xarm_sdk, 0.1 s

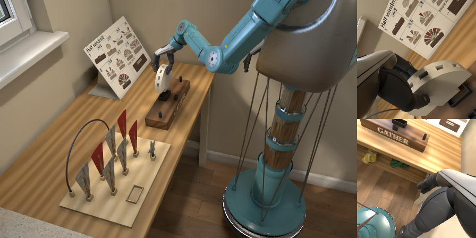R 223 -82 989, -36 19 -91, 92 26 -30, 96, tips 15 -12 123, 21 106 124, 4 106 125. L 517 258 1016, -11 23 -97, -91 -42 0, 25, tips 15 -25 124, 22 -64 125, 4 -65 125. Base. Camera -353 1062 1736, 53 -55 -65, -73 -68 -2
right.set_servo_cartesian([223.5, -81.9, 988.5, -161.6, -15.6, 100.6])
right.set_gripper_position(850)
right.move_thumb(15.0, -12.0, 123.1)
right.move_index(21.2, 105.6, 124.2)
right.move_middle(4.0, 106.3, 125.3)
left.set_servo_cartesian([517.2, 258.2, 1015.6, 179.9, 15.1, -64.9])
left.set_gripper_position(219)
left.move_thumb(15.1, -25.0, 124.1)
left.move_index(22.1, -64.2, 125.4)
left.move_middle(4.1, -65.3, 124.9)
base.move(0.0, 0.0, 0.0)

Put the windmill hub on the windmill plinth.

right.set_servo_cartesian([223.4, -82.0, 988.5, -161.6, -15.6, 100.6])
left.set_servo_cartesian([517.2, 258.2, 1010.6, 179.9, 15.0, -65.0])
left.set_gripper_position(86)
left.move_thumb(17.2, -45.7, 118.1)
left.move_index(20.9, -49.5, 120.4)
left.move_middle(4.2, -59.4, 122.9)
base.move(0.3, 0.0, 0.0)
